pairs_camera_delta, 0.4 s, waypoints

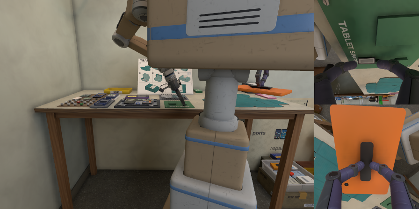R 489 -97 753, -1 97 25, -80 15 -58, 10, tips 0 -13 144, 0 14 145. L 147 -5 886, 47 86 21, 1 -25 97, 37, tips 0 27 130, 0 -26 131. Base. Camera 1029, 1 -97 -25

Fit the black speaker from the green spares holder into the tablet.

R: position x=+0 y=+0 z=+0 grip=-10 thumb thumb_x=+0 thumb_y=+36 thumb_z=-25 index index_x=+0 index_y=-49 index_z=-42 | L: position x=+2 y=+5 z=+1 rotation rx=+0.1 ry=+0.0 rz=+0.0 grip=-1 thumb thumb_x=+0 thumb_y=+0 thumb_z=+0 index index_x=+0 index_y=+0 index_z=+0 | base forward=+0 left=+0 turn_left=+0.0
